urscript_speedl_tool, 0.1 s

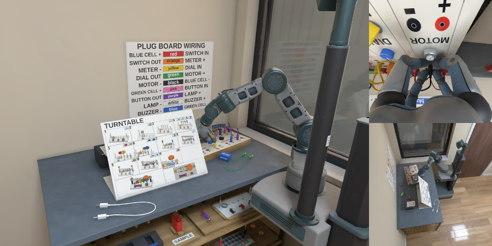R 56 546 1295, -33 81 48, -92 -39 4, 22, tips 0 -21 158, 20 0 157, 0 21 156, -21 0 156. Base. Camera 610, 1 33 94, 100 -2 0

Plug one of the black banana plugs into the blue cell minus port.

speedl(in_tool([-0.023, 0.018, -0.004, 0.52, 0.61, -0.30]), a=5)
rq_move(211)
set_thumb([0.000, 0.000, 0.000])
set_index([0.000, 0.000, 0.000])
set_middle([0.000, 0.000, 0.000])
set_ring([0.000, 0.000, 0.000])
set_base([0.000, 0.000, 0.00])
